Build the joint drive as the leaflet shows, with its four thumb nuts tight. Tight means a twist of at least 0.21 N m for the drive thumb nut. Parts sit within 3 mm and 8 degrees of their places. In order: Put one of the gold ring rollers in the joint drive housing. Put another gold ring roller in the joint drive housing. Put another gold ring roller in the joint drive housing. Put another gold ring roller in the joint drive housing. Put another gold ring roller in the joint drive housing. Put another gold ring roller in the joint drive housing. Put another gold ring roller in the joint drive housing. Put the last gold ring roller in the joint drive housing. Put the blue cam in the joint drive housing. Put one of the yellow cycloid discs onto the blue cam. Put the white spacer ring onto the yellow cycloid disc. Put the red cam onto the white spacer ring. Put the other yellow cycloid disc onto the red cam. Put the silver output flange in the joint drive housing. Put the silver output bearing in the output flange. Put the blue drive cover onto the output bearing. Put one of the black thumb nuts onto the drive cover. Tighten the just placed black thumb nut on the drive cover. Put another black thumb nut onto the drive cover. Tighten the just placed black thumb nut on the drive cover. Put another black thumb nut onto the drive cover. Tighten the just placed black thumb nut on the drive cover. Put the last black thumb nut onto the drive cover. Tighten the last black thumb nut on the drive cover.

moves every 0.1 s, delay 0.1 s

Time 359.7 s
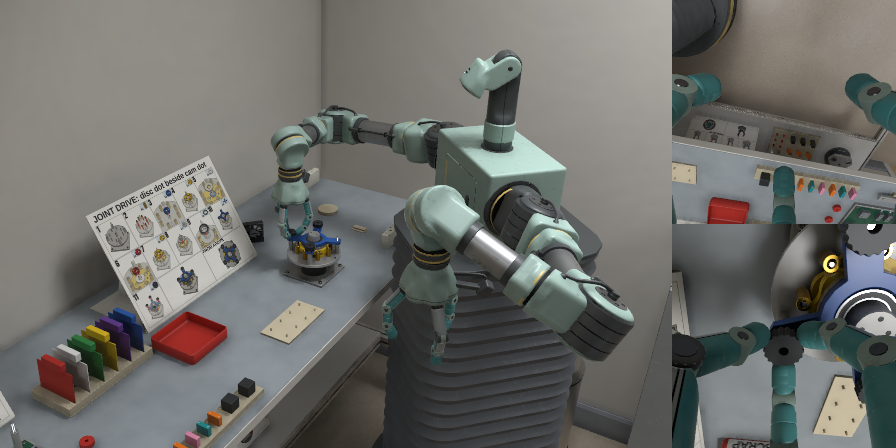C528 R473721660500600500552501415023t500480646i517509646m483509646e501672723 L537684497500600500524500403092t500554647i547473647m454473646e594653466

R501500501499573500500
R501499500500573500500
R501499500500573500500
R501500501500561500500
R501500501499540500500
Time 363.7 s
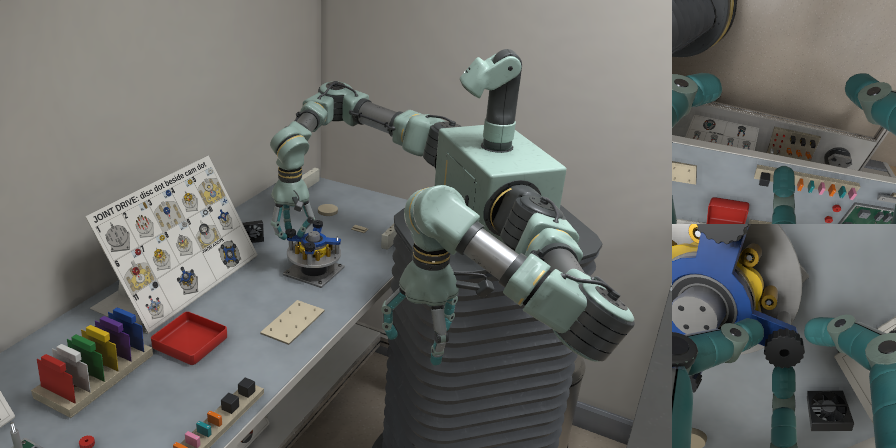C528 R473722660500600500401500514033t500475646i522512647m479512647e502655723 L537684497500600500524500403092t500554647i547473647m454473646e594653466

R501499500500470500500t500504500i495498500
Rt500504501i495497500m505497500
R501499501500496500500t500502501i495497500m501500500
R501499501t500501500i498498499m503499499
Rt500504497i494496496m508496496
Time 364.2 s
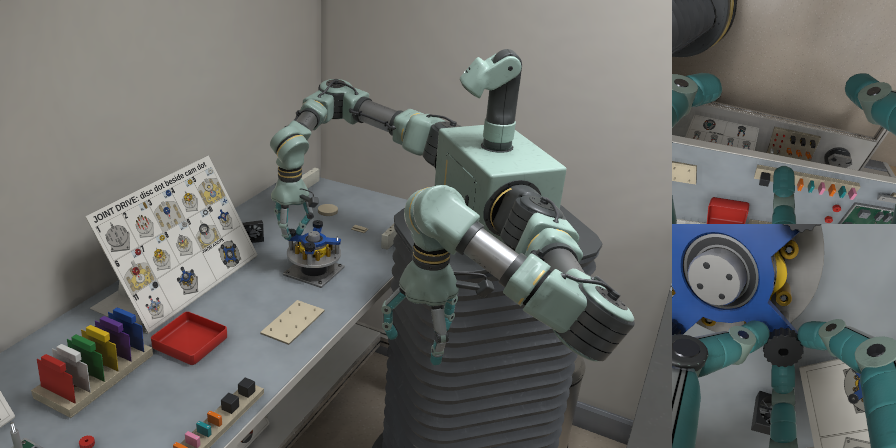C528 R472722659500600500402500478024t500480648i517510648m482510648e502653723 L537684497500600500524500403092t500554647i547473647m454473646e594653466

Rt500506496i492495495m510495495
Rt500506497
hold
R501498501500504500500
R501498501500522500500
R501498501500544500500
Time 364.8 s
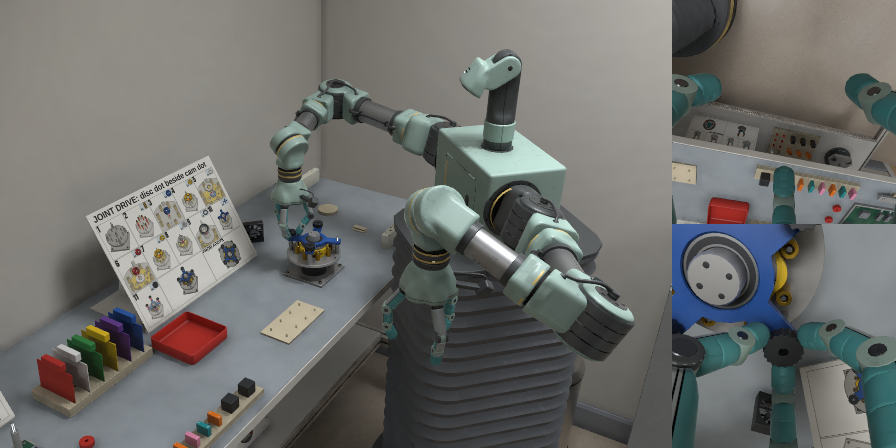C528 R472722660500600500402500479023t500480646i516510647m483509647e502653723 L537684497500600500524500403092t500554647i547473647m454473646e594653466

R501498500500562500500
R501499500500570500500
R501499500500572500500
R501498500500573501500t500506497i489496495m509493495
R501498500500573501500t500507497i488495495m510492495e499508500
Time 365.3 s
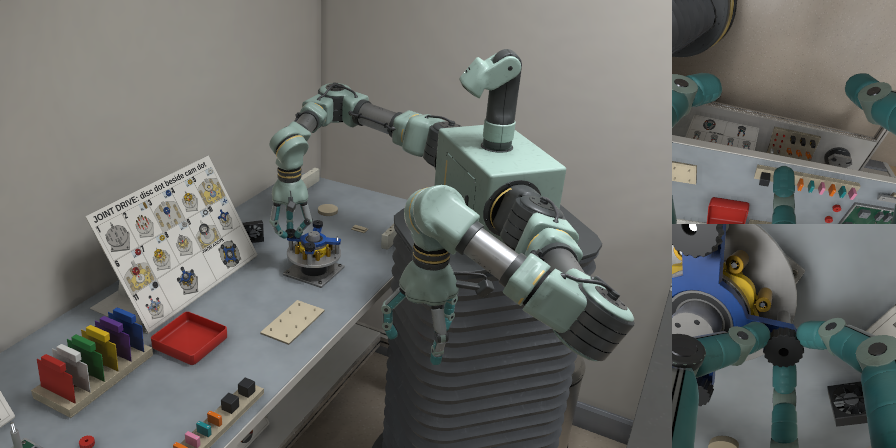C528 R472722660500600500414500551023t500480646i517509647m484510646e501656723 L537684497500600500524500403092t500554647i547473647m454473646e594653466

R501498500499573501500t500508497
R501498500499573500500
R501499500499573500500
R501499500500573500500
R501498500500573500500
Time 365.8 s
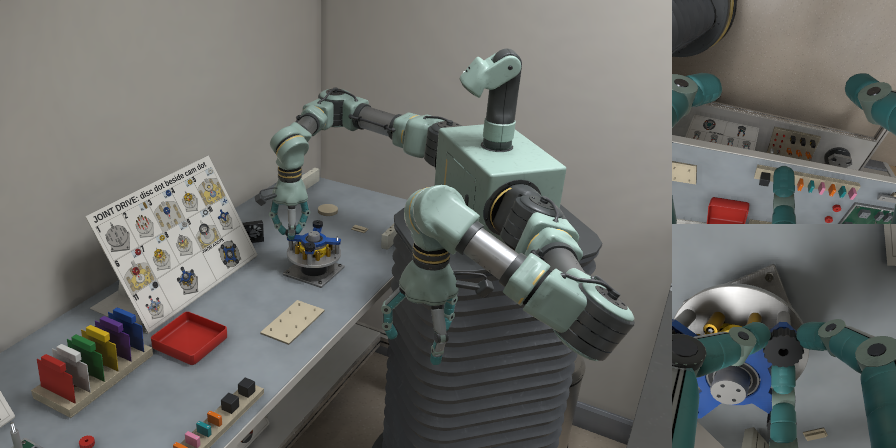C528 R472722660500600500496500600022t500481646i516510647m483509647e502660724 L537684497500600500524500403092t500554647i547473647m454473646e594653466

R501498500500573500500
R501499500500573500500
R501499500500574500500
R501498500500574500500
R501498500500573501500
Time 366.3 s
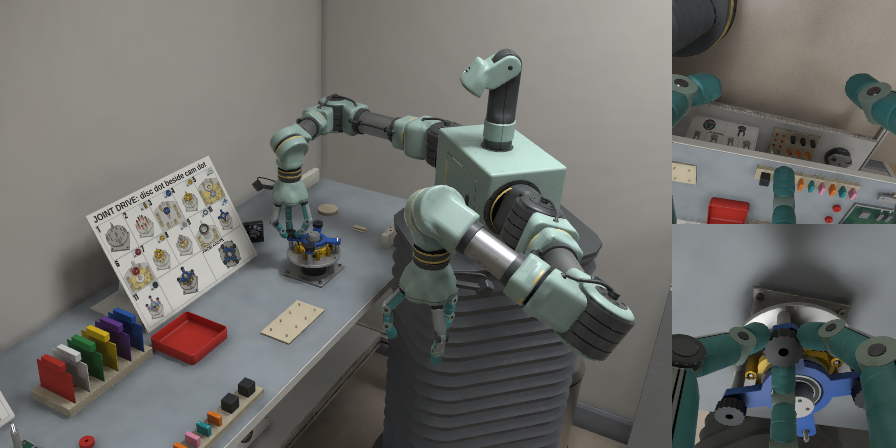C528 R472722660500600500582500557022t500481646i516510647m483509647e501665724 L537684497500600500524500403092t500554647i547473647m454473646e594653466

R501498500500573501500e499508499
R501498500500573501500
R501499500499573500500
R501498500499573500500
R501499500499573500500
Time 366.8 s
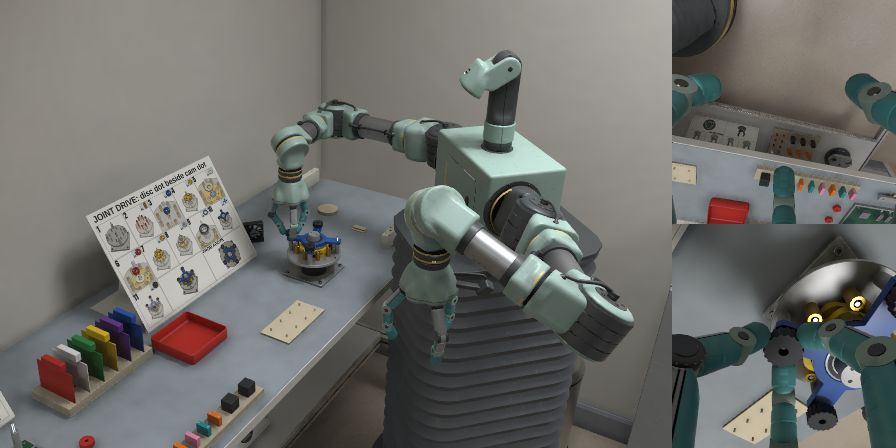C528 R473722660500600500588500452022t500480646i516509647m483509647e502670723 L537684497500600500524500403092t500554647i547473647m454473646e594653466

R501499501500573500500
R501499501500573500500
R501498501500573500500
R501498501500574500500
R501498501499574500500i488495494
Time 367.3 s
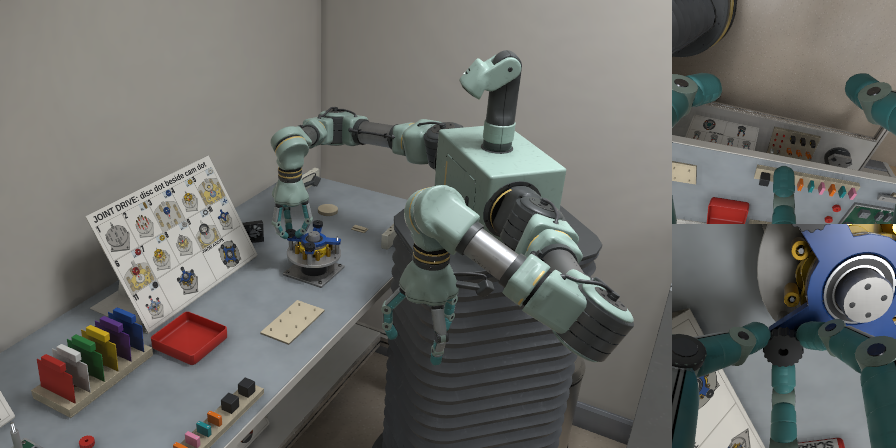C528 R473722660500600500517500401022t500481646i516509647m483509647e501674723 L537684497500600500524500403092t500554647i547473647m454473646e594653466

R501499501499570500500
R501499501500551500500
R501499501500529500500
Rt500505498i492497496m507494496
hold
